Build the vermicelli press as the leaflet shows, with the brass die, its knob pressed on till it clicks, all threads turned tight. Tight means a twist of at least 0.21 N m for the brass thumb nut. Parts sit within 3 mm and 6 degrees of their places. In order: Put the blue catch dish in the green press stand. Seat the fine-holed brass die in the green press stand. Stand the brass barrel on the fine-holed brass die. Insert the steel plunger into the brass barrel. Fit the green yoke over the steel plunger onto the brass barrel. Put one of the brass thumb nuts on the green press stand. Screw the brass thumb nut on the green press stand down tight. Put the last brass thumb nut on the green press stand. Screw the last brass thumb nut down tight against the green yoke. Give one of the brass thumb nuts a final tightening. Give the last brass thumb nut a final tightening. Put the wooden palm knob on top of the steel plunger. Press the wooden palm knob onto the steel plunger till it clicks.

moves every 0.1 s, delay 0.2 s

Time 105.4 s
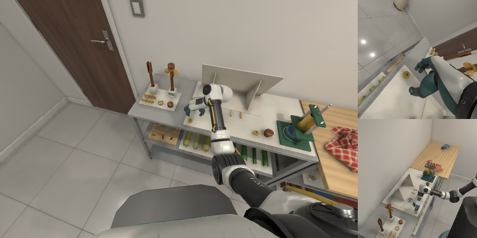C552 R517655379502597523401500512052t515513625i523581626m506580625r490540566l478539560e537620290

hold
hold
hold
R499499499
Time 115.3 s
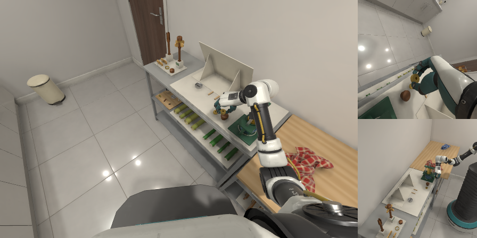C552 R552634367508597523405500531021t514529624i525563625m506565625r490543556l478542551e572618279

B486482512
Rt507533486i496481492 B488485510
B490487509
B491489507
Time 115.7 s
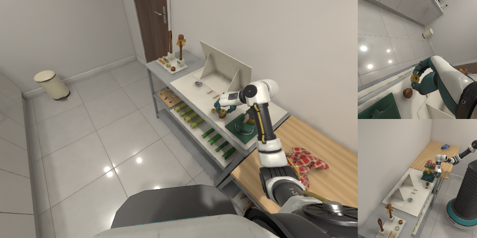C552 R552634367508597523405500531021t514529624i525563625m506565625r490543556l478542551e572618279

B493491506
B495494504
hold
Rt502534485m500487494
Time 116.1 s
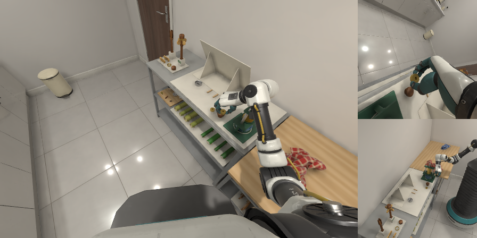C552 R552634367507597524405500531021t518528624i524564625m506564625r490543556l478542551e573618279

hold
hold
Rt501533486
hold
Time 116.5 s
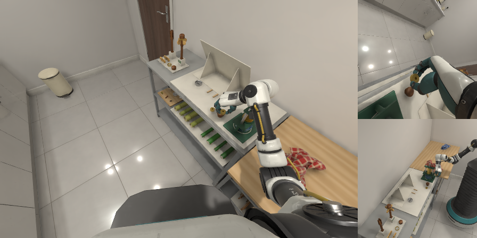C552 R552634366508597523405500531021t518528624i524564625m507564625r490543556l478542551e573618278

hold
hold
hold
R502492498500498500500
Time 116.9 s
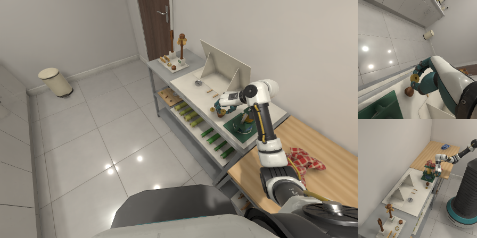C552 R553634366507597523405500531021t516528624i524564625m507564625r490543556l478542551e573618278

R508484497499497500500
R517473496498494500500
R524466494497491501500
R531463492497488502500
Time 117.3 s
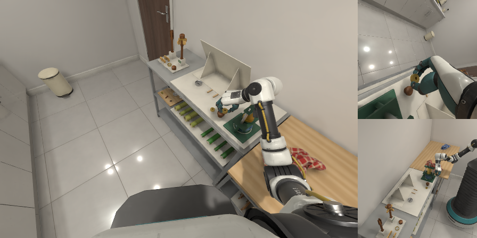C552 R555631366507597523404500528021t516528624i524564625m507564625r490543556l478542551e576617279

R537466491496486501500
R541476490495486501500
R540489490495486501500
R532498492497489501500
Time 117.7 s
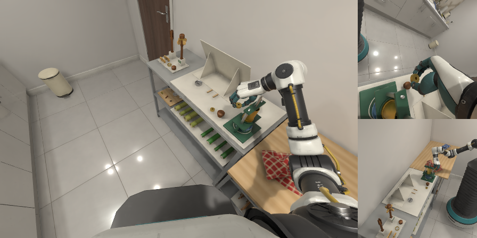C552 R568618363502598519401500511021t516528624i524564625m507564625r490543556l478542551e590604282

R520500495499493500500
R508500497
hold
R499498499
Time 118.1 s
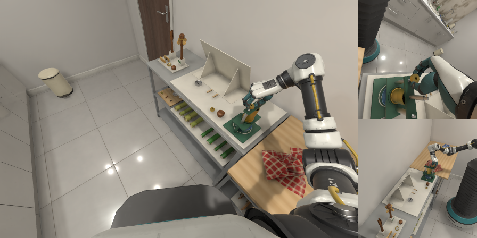C552 R579617360498599515400499498021t516528624i524564625m507564625r490543556l478542551e595596283

hold
hold
R499502499501500499500t502533486i497481493
R499505498502500499500
R499506498
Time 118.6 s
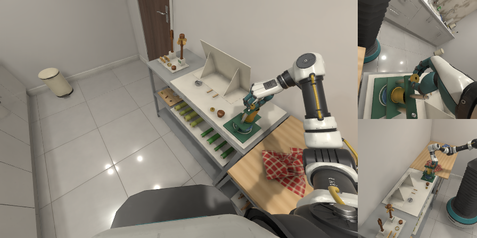C552 R580617360499599515400499498021t516528624i524564625m507564625r490543556l478542551e596596283

R499505499
R499504499
R499504499500501500500
R498502499501510500500
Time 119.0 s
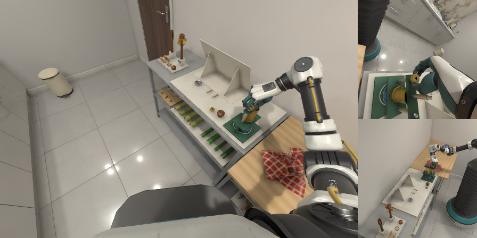C552 R580620360499599517400500498021t514529624i524564625m507565625r490543556l478542551e596597282

R498500499501522499500
R499500499500536499500
R499500500500545500500
R498500501500549500500
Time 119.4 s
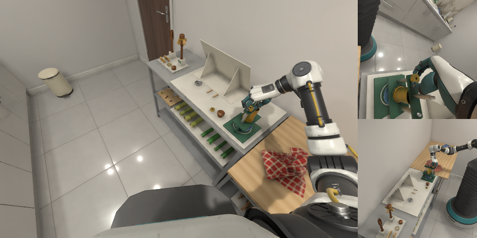C552 R580621360502598517401500512021t513529624i524563625m507565625r490543556l478542551e599597277

R498500501501545500500t506532486i496480493m498484494
R499499501501529500500
R500499501501513500500
hold
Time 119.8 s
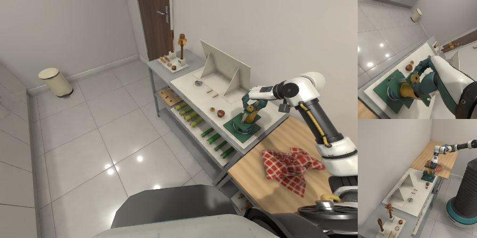C552 R580621360512599513426500567021t513529624i524564625m507566625r490543556l478542551e606596265

hold
R500500500t504525491i497485495m500488496
Rt501509498i499495499m500496499
R499500501t500499500i500501500m500501500
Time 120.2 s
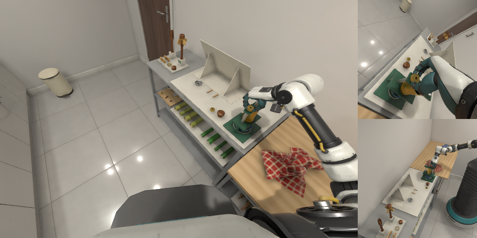C552 R580621360513598512434499575021t515529624i524564626m506565625r490543556l478542551e606596263

R498501502500500499500t499497500i500503500m500503500
R496501503501500498500t499496500i500505500m500505500
R494501505502500497500t500484500i500517499m500517500r500498504l501498502
R492500506503500496500t500479499i500518499m500517500l500499502
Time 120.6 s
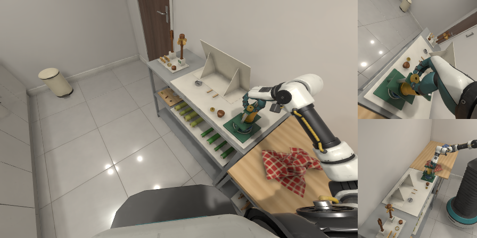C552 R580621361513598512434499575025t515526624i524566626m506566625r490543556l478542551e605597263

R492500505502500496500t501481499i500513500m500512500r500498507l501498506
R494500503t500494500i500505500r500500504l500499504
R497499501t500502500r500500502
Rr500500502l500500502
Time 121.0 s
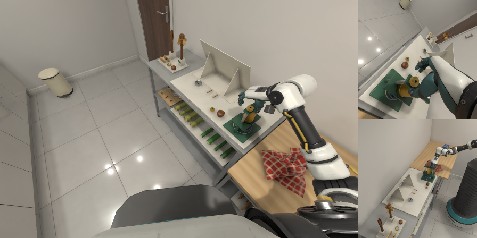C552 R578622362518597515434500575062t515507624i524584625m506583625r490541560l478540554e599604266

Rt500503500
Rr500500502
R495498500r500500502l500500502
R489498500
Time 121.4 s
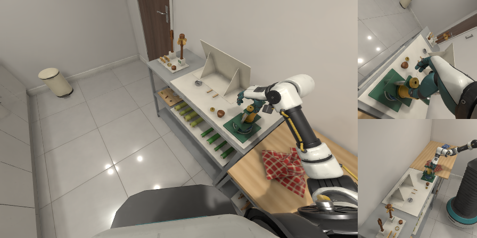C552 R577622363518597515434501575061t515508624i524585625m506584625r490541564l478539558e598605267

R485498502501500500500r500499501
R485499503
R488499505t501504501
R490498507t500507501
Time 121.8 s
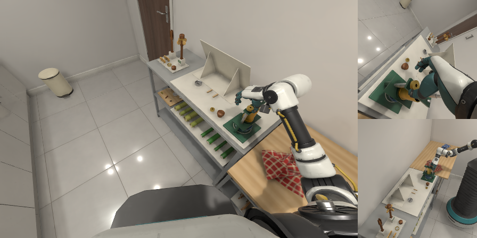C552 R574622363518597515434501575064t514506624i524585625m506584625r490541566l478539559e594608268

R492498509t500510501
R494499511t499513500
R497499513t497516500
R501500513t493517500
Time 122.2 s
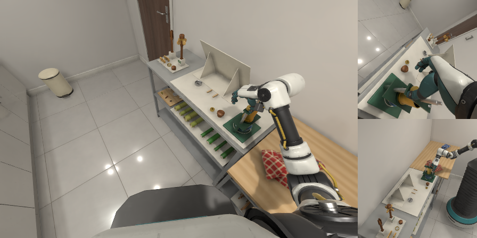C552 R571622365518597516434500575069t518500624i524585625m506584625r490540566l478539560e588612272

R506500512t489514500
R510500509t487508499
R513500505t487501499
R513500500t490494500
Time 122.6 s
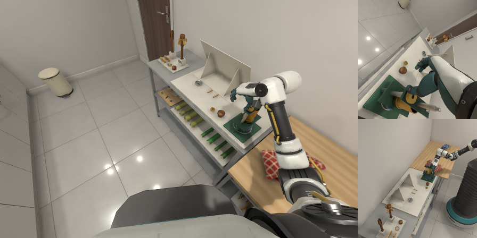C552 R571622369518597516434500576052t522518624i524585625m506584625r490540566l478539560e585613276

R511499496t494490500
R507499492t498487501
R504498490t501488500
R501499489t504488501
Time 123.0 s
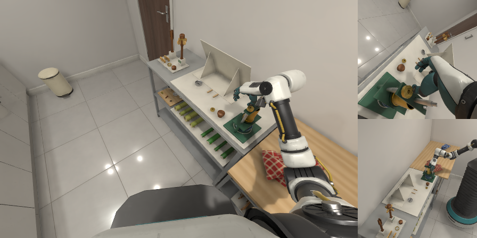C552 R575622370518597516434500575049t508520623i524585625m506584625r490540566l478539560e588610275

R498499489t507490501
R495499490t510492501
R493498491t510497500
R491498494t509501500
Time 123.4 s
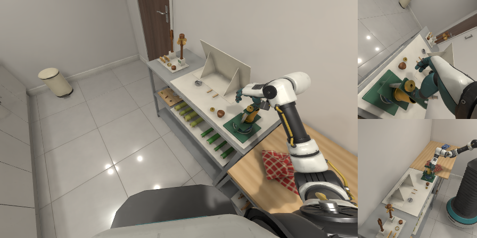C552 R577622367518597516434500575062t507507624i524585625m506584625r490540566l478539560e593608271

R490498497t506504500
R490499500t504506501
R491498503t501507501
R491498505t500509501
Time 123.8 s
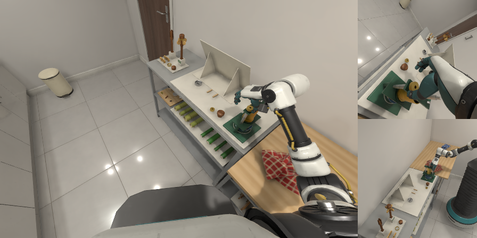C552 R574622364518597516434500575067t517502624i524585625m506584625r490540566l478539560e593609269

R492499507t499511500
R495499509t497512500
R499499511t494513500
R502499511t492512500
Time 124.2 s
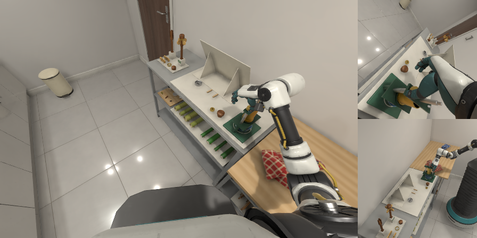C552 R571622366518597516434500575067t521502624i524585625m506584625r490540566l478539560e588612272

R506500510t489510500
R510500508
R512500505t485500500
R512500501t485494500
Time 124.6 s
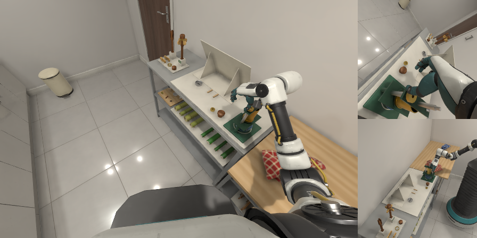C552 R571622369518597516434500575053t525516624i524585625m506584625r490540566l478539560e586612276

R511500497t487488500
R509500493t493484500
R505499491t499483500
R501498490t503486500
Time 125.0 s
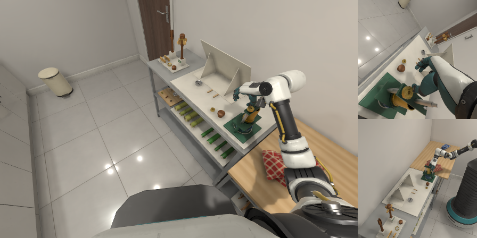C552 R575622369518597516434500575047t509523623i524585625m506584625r490540566l478539560e589610274

R498498490t506490500
R496498491t508495500
R494499492t508499501
R493499495t508502501
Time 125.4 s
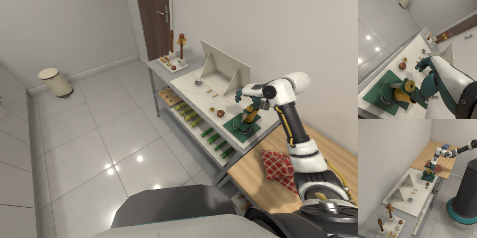C552 R576622367518597516434500575065t507505623i524585625m506584625r490540566l478539560e593608271

R491498497t507504501
R490498500t505506501
R490498502t503508500
R491499505t501509500
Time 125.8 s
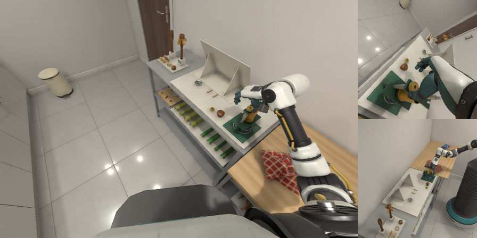C552 R574622364518597516434500575068t515501624i524585625m506584625r490540566l478539560e593609269

R493499507t500511500
R495499510t497512500
R499499511t495513500
R502499511t492513500
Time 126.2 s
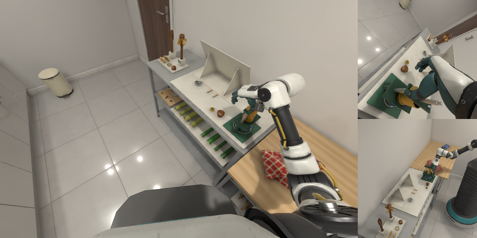C552 R571622366518597516434500575067t521503624i524585625m506584625r490540566l478539560e588612272

R506499510t489510500
R509500508
R511500505t485500500
R512500501t486494500
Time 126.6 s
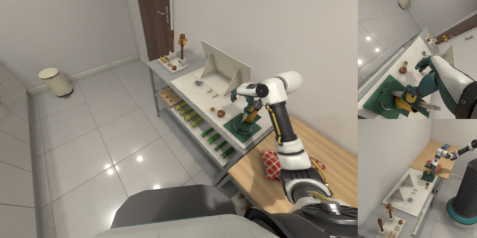C552 R571622369518597516434500575053t524517624i524585625m506584625r490540566l478539560e586612276

R511500497t488488501
R509499493t494485501
R506499491t499483501
R502499490t504485500
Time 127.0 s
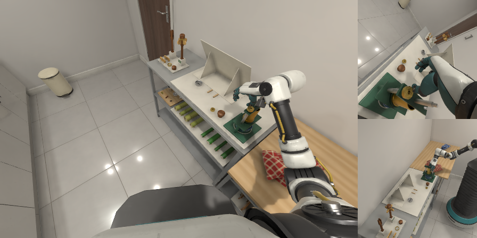C552 R575622369518597516434500575047t509523623i524585625m506584625r490540566l478539560e589610274

R501499488t507489500
R501498485t508494500
R502498486t507498500
Rt504504500
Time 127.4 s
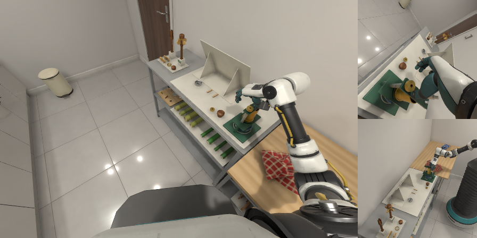C552 R576622366518597516434500575065t508505624i524585625m506584625r490540566l478539560e593608270

Rt502506501
hold
Rt501503500
hold
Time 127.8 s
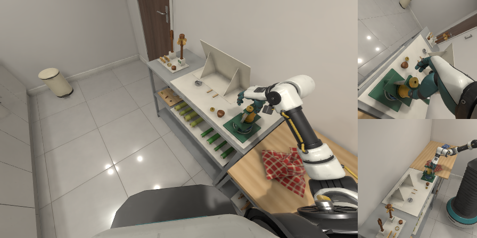C552 R577622363518597516434500575063t514506624i524585625m506584625r490540566l478539560e598604266

Rt500501500
R495498500
R489498501
R485498503
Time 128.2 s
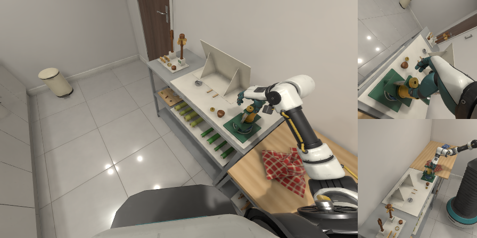C552 R577622363518597516434500575060t515509624i524585625m506584625r490540566l478539560e598604266

R486498504
R488499505t501505500
R490498507t502509500
R492498508t501512500
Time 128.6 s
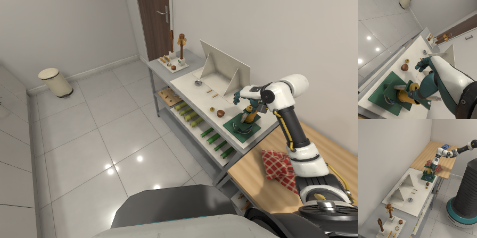C552 R573622364518597516434500575068t514502624i524585625m506584625r490540566l478539560e593609269

R494499510t499514500
R498500511t496516500
R502499511t492516500
R506499510t489513500
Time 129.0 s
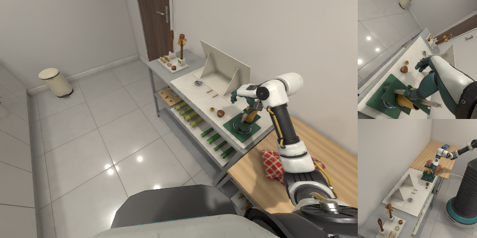C552 R570622367518597516434500575065t522504624i524585625m506584625r490540566l478539560e587612274

R509500508t487508500
R511500505t486500499
R511500501t489494500
R510499496t493489500
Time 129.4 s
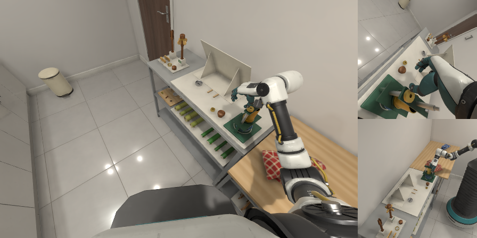C552 R573622370518597516434500575046t517523624i524585625m506584625r490540566l478539560e586612275

R507499493t497487501
R505498491t501486501
R502499490t505486501
R500499489t508487500
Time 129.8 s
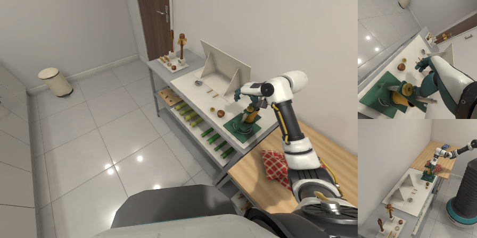C552 R576622369518597516434500575051t506518623i524585625m506584625r490540566l478539560e589610274

R497499489t510490500
R493499490t511495500
R491499493t510500501
R490498497t507503501
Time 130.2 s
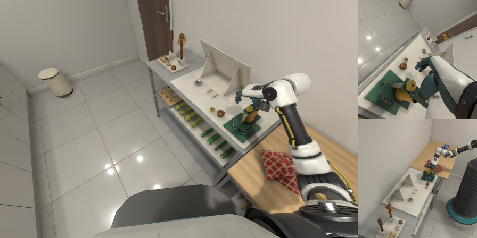C552 R576622365518597516434500575067t511502623i524585625m506584625r490540566l478539560e593608270

R490499500t505505501
R491499503t502506500
R492499505t500508500
R494498507t498509500
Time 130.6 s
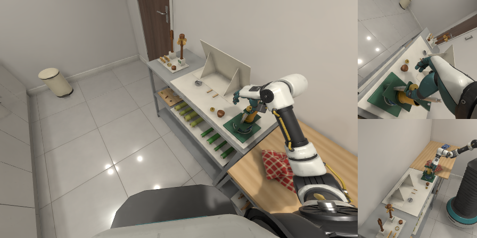C552 R572622364518597516434500575067t520502624i524585625m506584625r490540566l478539560e592610270

R496498508t496511500
R499499509t494511500
R502499510t491511500
R506499510t489510500
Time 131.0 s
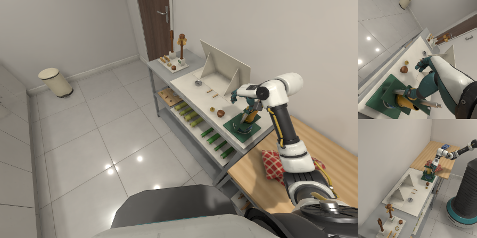C552 R571622367518597516434500575064t524505624i524585625m506584625r490540566l478539560e587612273

R509499508
R512500506t485502500
R512500502t484495500
R511500497t486490500
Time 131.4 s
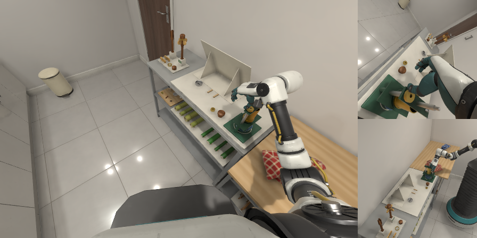C552 R572622370518597516434500575048t522521624i524585625m506584625r490540566l478539560e586612275

R508500493t491486500
R506499490t497485500
R502498490t502487501
R501498488t506490501
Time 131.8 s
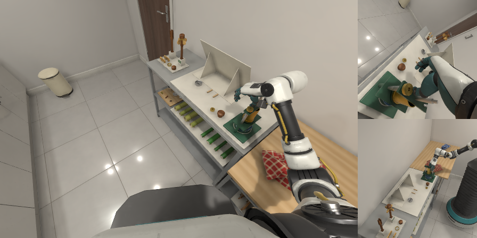C552 R576622369518597516434500575054t505515623i524585625m506584625r490540566l478539560e589610274

R502498486t508495501
R502498487t508499500
R501498492t505504500
R500499497t503505500
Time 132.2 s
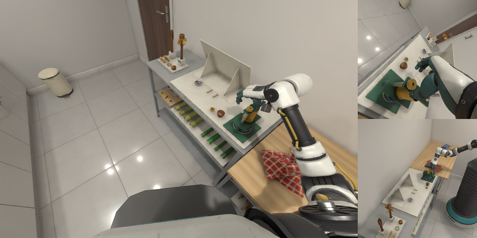C552 R577622364518597516434500575065t511504624i524585625m506584625r490540566l478539560e596607268

hold
hold
hold
hold
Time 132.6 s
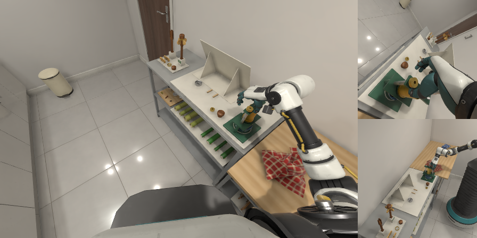C552 R577622363518597516434500575061t515508624i524585625m506584625r490540566l478539560e599604266

R492498501
R486498502
R485498504
R487498504t501503500
R489498506t501507501
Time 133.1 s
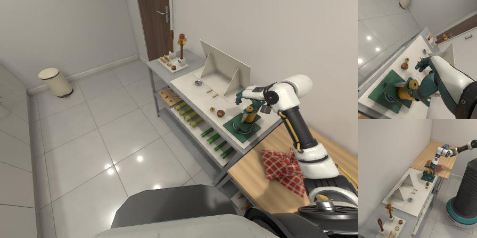C552 R575622363518597516434500575063t514506624i524585625m506584625r490540566l478539560e595607268

R491499507t501510501
R493499508t499513501
R495499510t497516500
R490499509t495517500
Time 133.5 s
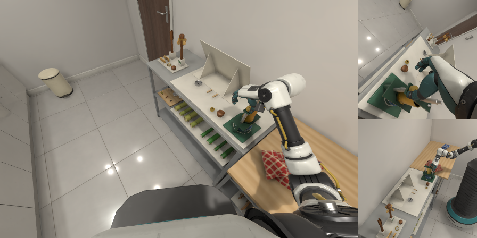C552 R571622365518597516434500575070t518500624i524585625m506584625r490540566l478539560e589611272

R486499506t492515499
R490500495t490514499
R501500482t497501500
R513498477t501494501
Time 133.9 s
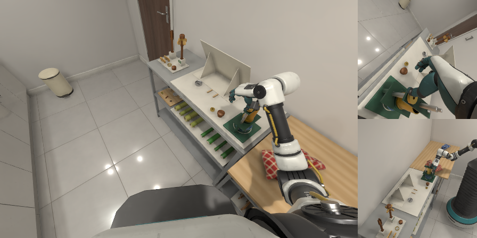C552 R568622368518597516434500575056t516514624i524585625m506584625r490540566l478539560e583614275

R520497481500497500500t502492501
R519498490500484500500t502494500
R514499497500469500500
R512499501500460500500
